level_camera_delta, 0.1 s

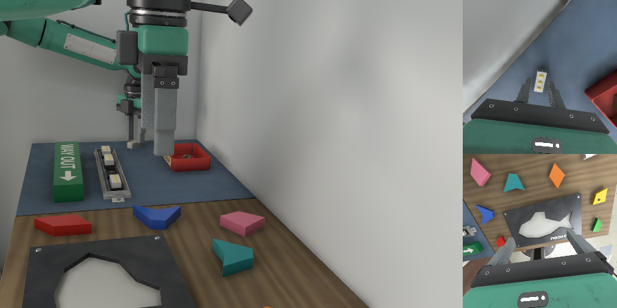R -81 132 512, 0 100 0, 30 0 -95, 110. L -255 344 1243, 0 100 -1, 83 0 -55, 34. Base. Camera 374, 2 29 96, 100 -7 0

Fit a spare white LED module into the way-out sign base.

R500500500500500500500 L500509501500500500500 B500500500
